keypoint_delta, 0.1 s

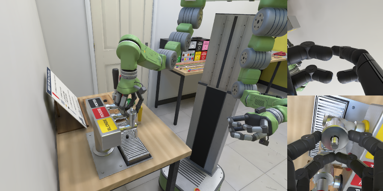R -45 359 574, 0 100 0, -73 0 -69, 35, tips 19 -26 147, 18 25 146, -18 6 141, -18 -6 141. L 296 320 394, -91 16 -39, 32 -35 -88, 0, tips 0 0 147, 18 -11 108, -18 -11 108, -18 11 108. Base. Camera 605, 2 45 89, 100 -4 0

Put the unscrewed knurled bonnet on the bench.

R495500493471499498529499496t500526489i500464483m500485492r500515492 L500500500500500499500500499i500499501m500499500r500500501 B500500500
